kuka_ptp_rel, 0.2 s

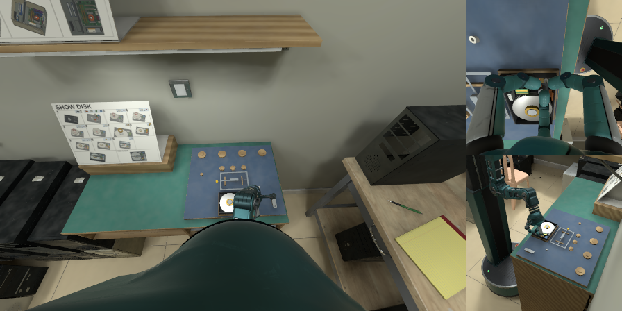R joints 1 -11 121 -13 -72 -160, 371 -29 907, 0 0 -100, -93 36 0, 14, tips 0 -15 136, 14 8 137, -13 8 137. Torso joints 788. Base. Head 7 54. Camera 102 9 1673, 58 7 -81, 12 -99 0

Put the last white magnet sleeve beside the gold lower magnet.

PTP_REL {A1 2.04, A2 4.90, A3 -3.73, A4 0.51, A5 -1.01, A6 -0.91}
GRIP(16.5)
